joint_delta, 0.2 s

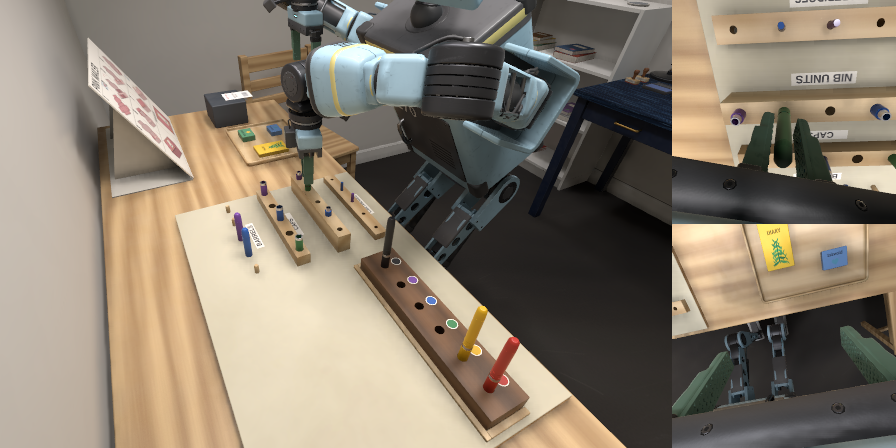R joints 150 52 -81 128 -56 102 -98, 340 -207 245, 0 0 -100, 0 -100 0, 110. L joints 144 25 -109 106 -73 75 59, 472 84 93, 0 -1 -100, 28 96 -1, 21. Torso joints 345. Base. Camera 759 741 534, -38 -68 -63, -88 47 2

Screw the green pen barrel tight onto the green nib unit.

L522489472498517482794500 B500500500
